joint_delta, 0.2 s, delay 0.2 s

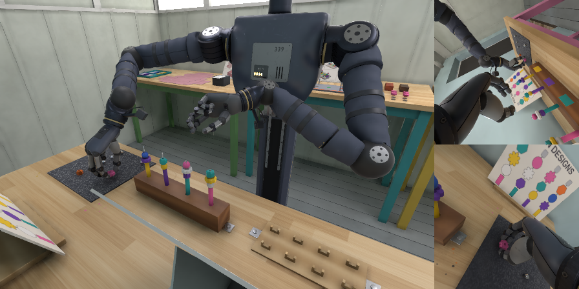R joints 64 74 -82 113 -137 54 -118, 517 -357 27, 0 0 -100, 99 -13 0, 18, tips 15 28 124, 24 62 125, 6 62 125, -10 40 63, -21 39 58. L joints 42 18 -78 135 -12 -68 -26, 409 -98 168, 96 -11 -26, 12 99 0, 28, tips 15 -25 124, 24 -69 126, 6 -68 125, -10 -40 66, -21 -39 60. Torso joints 708. Base. Camera 885 204 407, -79 -41 -46, -45 89 -3

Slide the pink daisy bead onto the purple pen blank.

R580487524556565609496485t501510498i499494499m500495498r500500496l501500497 L498502499499497503501500t500500500i500500500m500500500r500500500l500500500 T502 B500500500
